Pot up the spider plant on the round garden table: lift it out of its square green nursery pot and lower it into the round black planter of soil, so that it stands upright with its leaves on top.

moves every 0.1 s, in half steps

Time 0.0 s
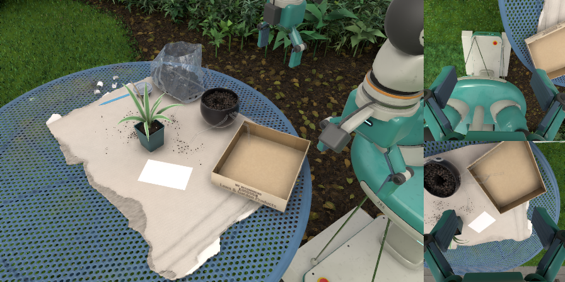C546 R539602420500600500557500418096e608535439 L553595327500600501443499582096e624549321

R500498500 L500498500
hold
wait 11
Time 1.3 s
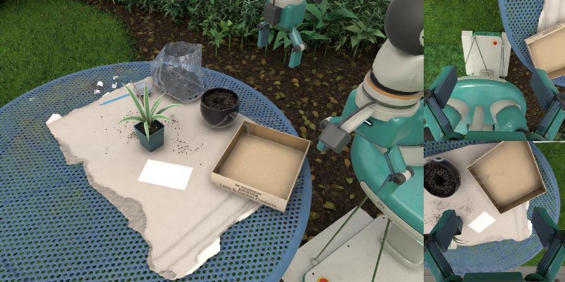C546 R539602420500600500557500418096e608535439 L553595327500600501443499582096e624549321

hold
hold
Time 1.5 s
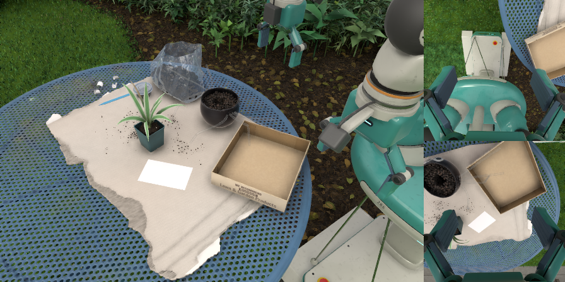C546 R539602420500600500557500418096e608535439 L553595327500600501443499582096e624549321

hold
hold
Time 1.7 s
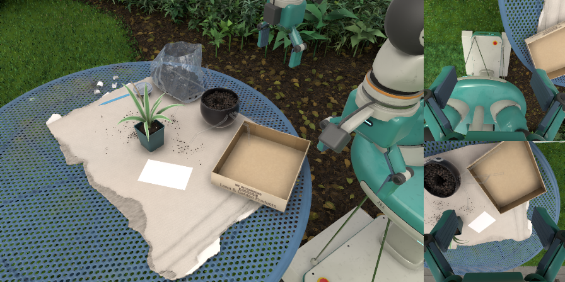C546 R539602420500600500557500418096e608535439 L553595327500600501443499582096e624549321

hold
hold
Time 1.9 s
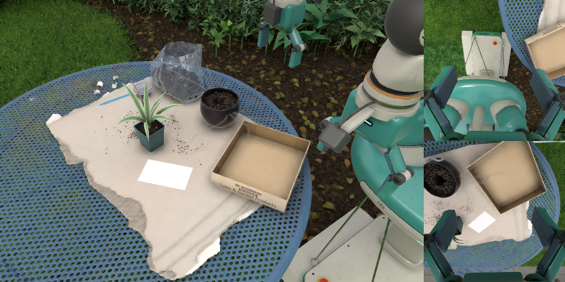C546 R539602420500600500557500418096e608535439 L553595327500600501443499582096e624549321

hold
hold
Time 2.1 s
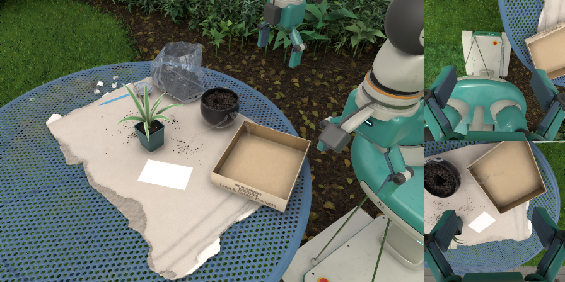C546 R539602420500600500557500418096e608535439 L553595327500600501443499582096e624549321

hold
hold
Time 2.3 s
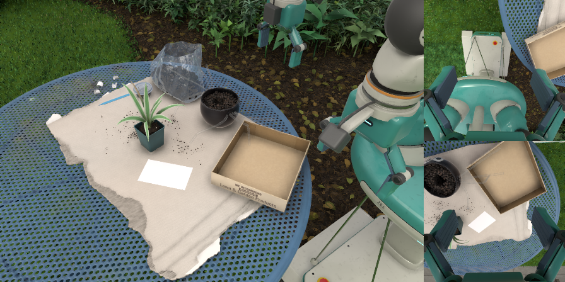C546 R539602420500600500557500418096e608535439 L553595327500600501443499582096e624549321

hold
hold
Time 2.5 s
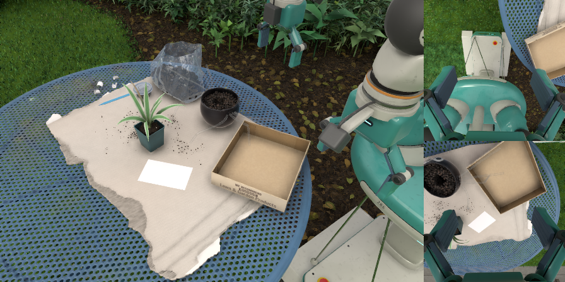C546 R539602420500600500557500418096e608535439 L553595327500600501443499582096e624549321

hold
hold
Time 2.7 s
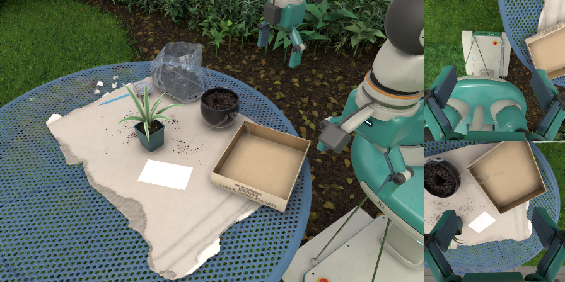C546 R539602420500600500557500418096e608535439 L553595327500600501443499582096e624549321

hold
hold
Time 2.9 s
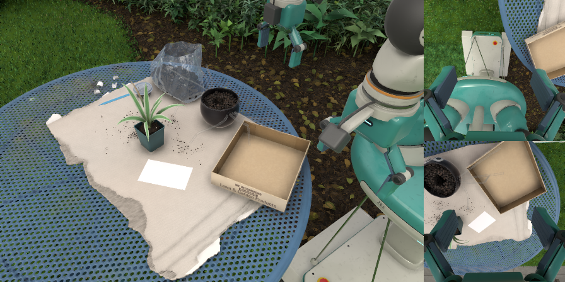C546 R539602420500600500557500418096e608535439 L553595327500600501443499582096e624549321

hold
hold
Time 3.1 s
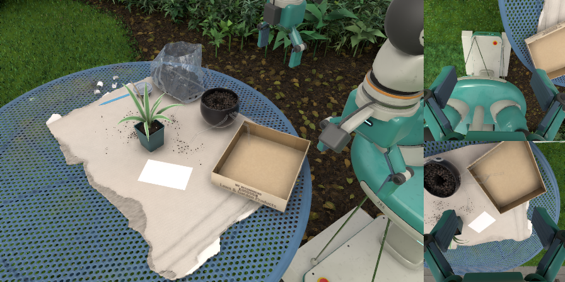C546 R539602420500600500557500418096e608535439 L553595327500600501443499582096e624549321

hold
hold
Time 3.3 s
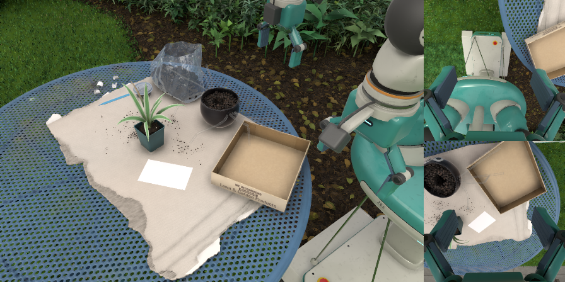C546 R539602420500600500557500418096e608535439 L553595327500600501443499582096e624549321

hold
hold
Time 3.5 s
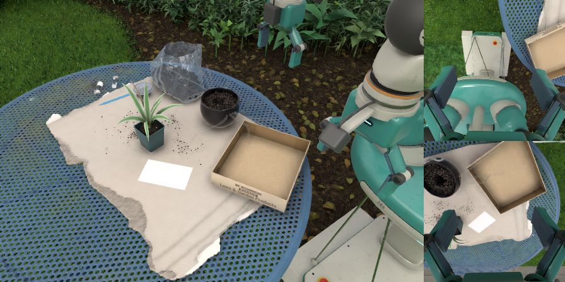C546 R539602420500600500557500418096e608535439 L553595327500600501443499582096e624549321

hold
hold
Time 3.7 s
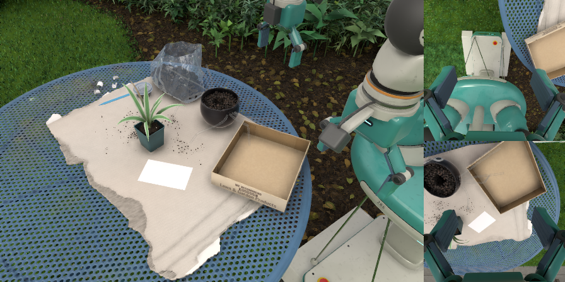C546 R539602420500600500557500418096e608535439 L553595327500600501443499582096e624549321

hold
hold
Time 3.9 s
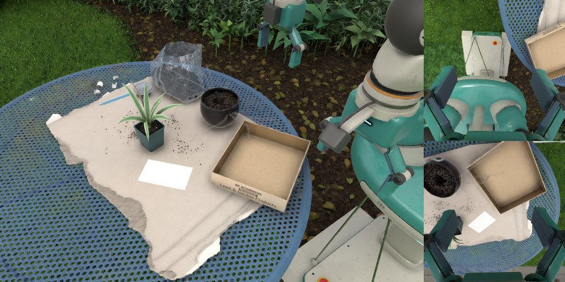C546 R539602420500600500557500418096e608535439 L553595327500600501443499582096e624549321

hold
hold
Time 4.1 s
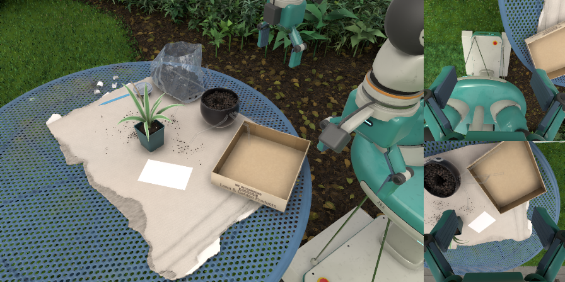C546 R539602420500600500557500418096e608535439 L553595327500600501443499582096e624549321

hold
hold
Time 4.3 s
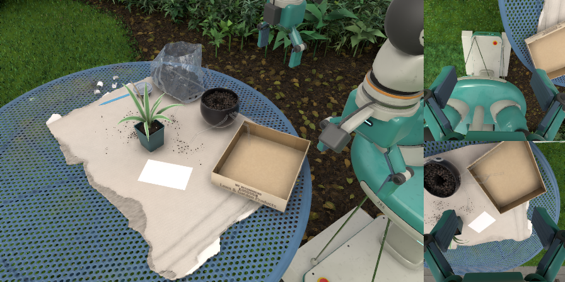C546 R539602420500600500557500418096e608535439 L553595327500600501443499582096e624549321

hold
hold
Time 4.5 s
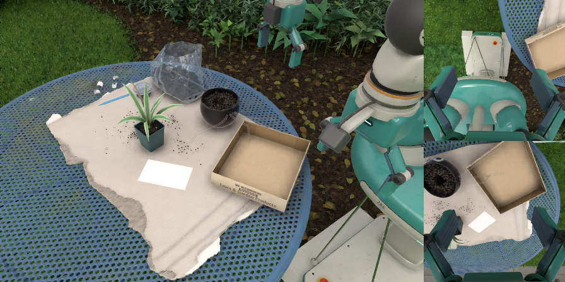C546 R539602420500600500557500418096e608535439 L553595327500600501443499582096e624549321

hold
hold
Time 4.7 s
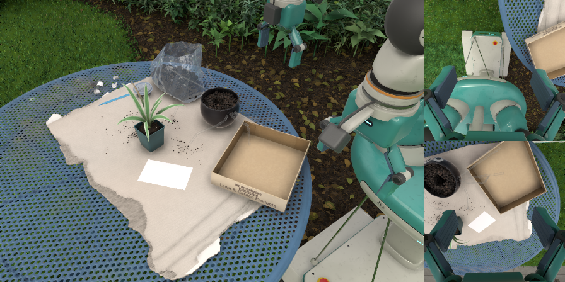C546 R539602420500600500557500418096e608535439 L553595327500600501443499582096e624549321

hold
hold
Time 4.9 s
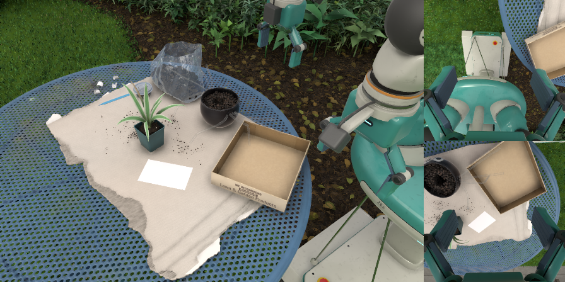C546 R539602420500600500557500418096e608535439 L553595327500600501443499582096e624549321

hold
hold
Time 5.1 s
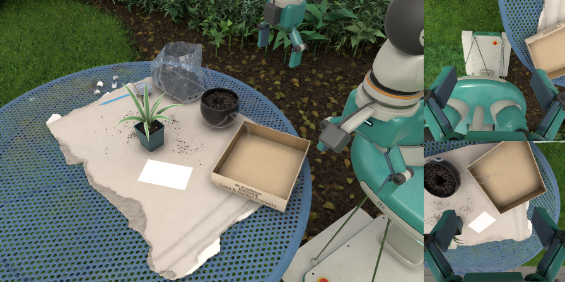C546 R539602420500600500557500418096e608535439 L553595327500600501443499582096e624549321

hold
hold
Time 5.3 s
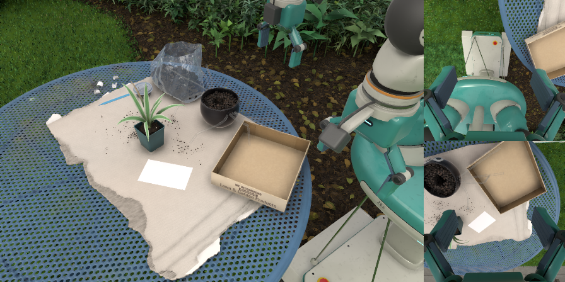C546 R539602420500600500557500418096e608535439 L553595327500600501443499582096e624549321

hold
hold
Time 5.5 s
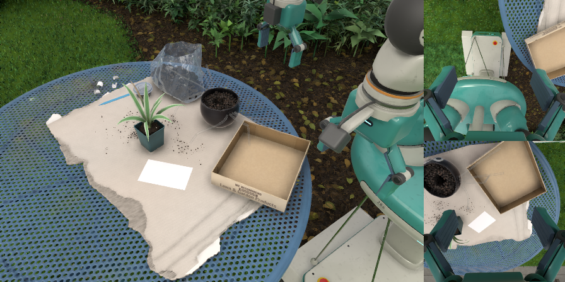C546 R539602420500600500557500418096e608535439 L553595327500600501443499582096e624549321

hold
hold
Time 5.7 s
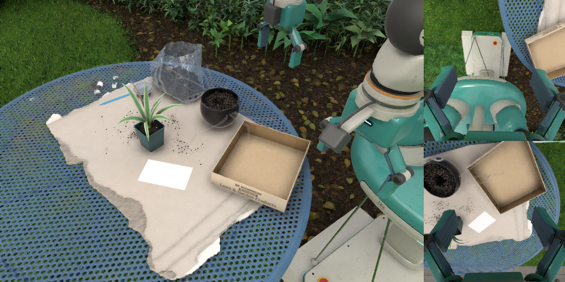C546 R539602420500600500557500418096e608535439 L553595327500600501443499582096e624549321

hold
hold
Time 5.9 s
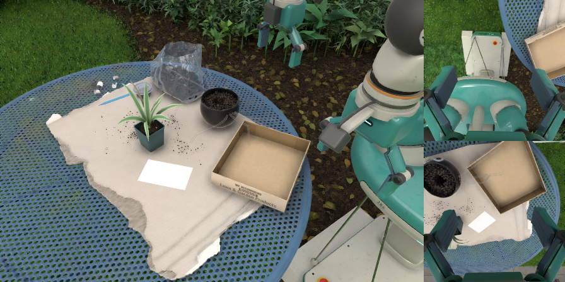C546 R539602420500600500557500418096e608535439 L553595327500600501443499582096e624549321

hold
hold
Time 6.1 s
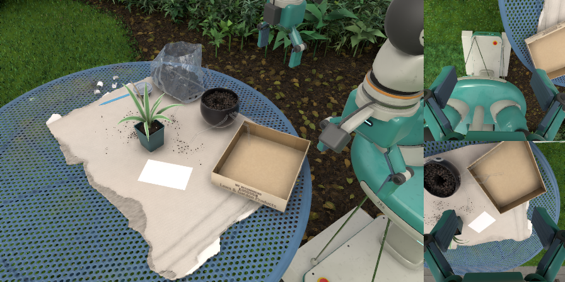C546 R539602420500600500557500418096e608535439 L553595327500600501443499582096e624549321

R494502499506494501500
R486508499514486501500
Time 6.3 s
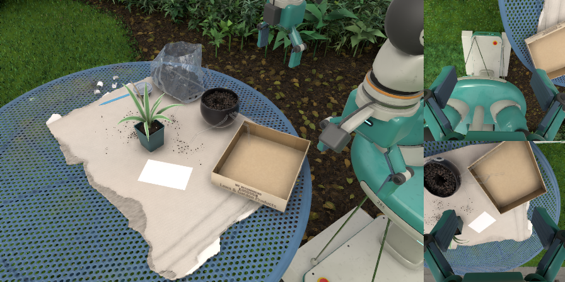C546 R538602420500600502558502419096e607535439 L553595327500600501443499582096e624549321

R471520495525472502500
R458530492535462504500
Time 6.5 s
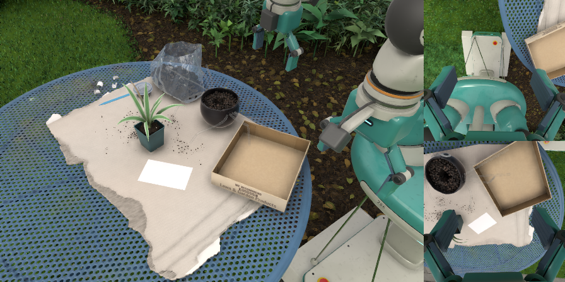C546 R535604419499599510566509425096e603535438 L553595327500600501443499582096e624549321

R449540489542456505500
R445546488543456504474
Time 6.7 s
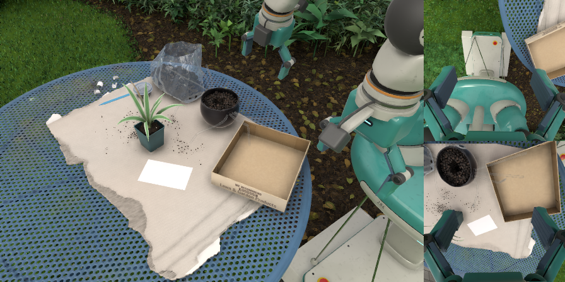C546 R530608418495597525576520439096e596536435 L553595327500600501443499582096e624549321

R443550488543456502500
R443552488542456505500
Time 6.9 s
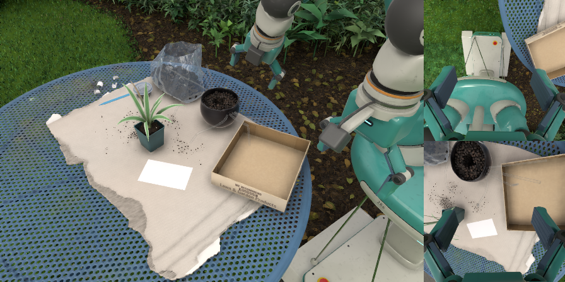C546 R524614417489591539585529456095e588538430 L553595327500600501443499582096e624549322

R443554490542454505500
R446554492542454505500
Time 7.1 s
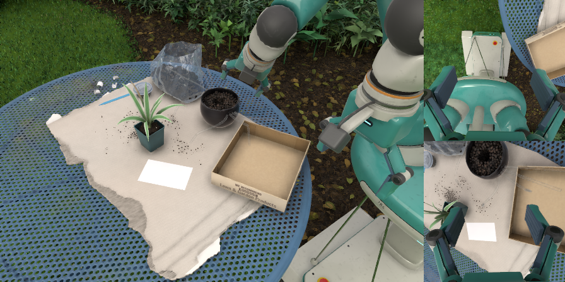C546 R517620416480584551590536477075e581540425 L553595327500600501443499582096e624549322

R446554492542456505500
R446554492542456505500
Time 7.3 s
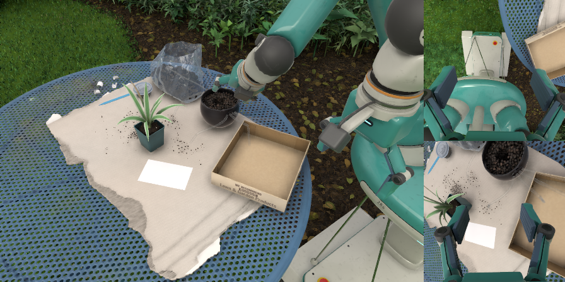C546 R511626415470575559592539498070e575543420 L553595327500600501443499582096e624549322

R446556494542454505500
R446556496542454505500
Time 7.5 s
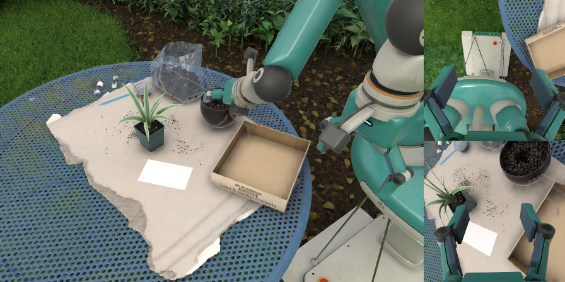C546 R505633413458565564590539520070e568548415 L553595327500600501443499582096e624549321

R446556496542456505500
R446554496542456505500
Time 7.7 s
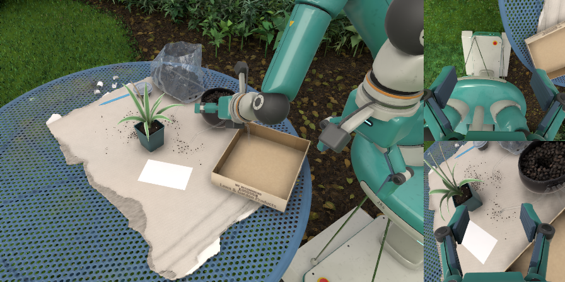C546 R499639413447554565585535540070e562553411 L553595327500600501443499582096e624549321

R445554500542456505500
R443552502542456505500
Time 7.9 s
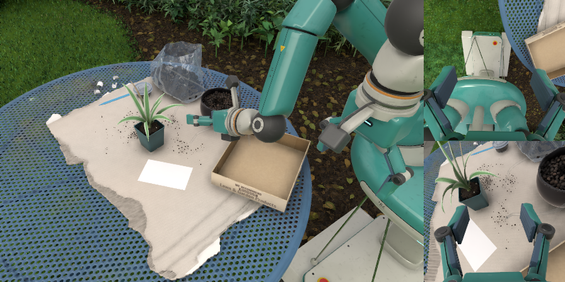C546 R493645412435543563576528559070e555560408 L553595327500600501443499582096e624549321

R444546506542454505500
R449538509542456505500
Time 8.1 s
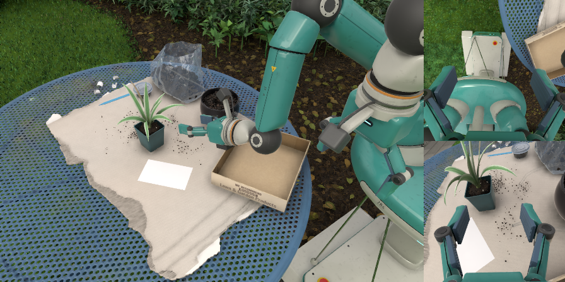C546 R486651412425533557564519574070e549568408 L553595327500600501443499582096e624549321

R457528512535462504500
R466520512527470503500
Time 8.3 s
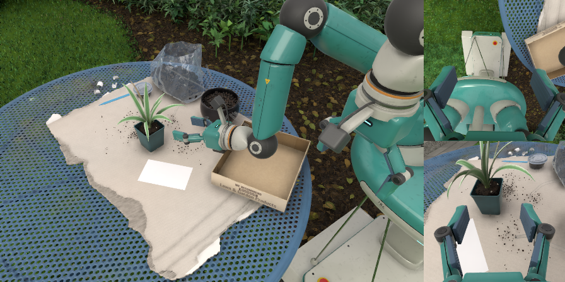C546 R482654413416525549552508585070e546574411 L553595327500600501443499582096e624549321

R476510511519480503500
R485504509513488502500
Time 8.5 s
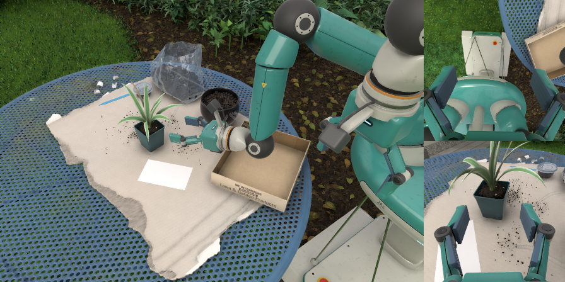C546 R479656414412521544545502589070e544578413 L553595327500600501443499582096e624549321

hold
hold
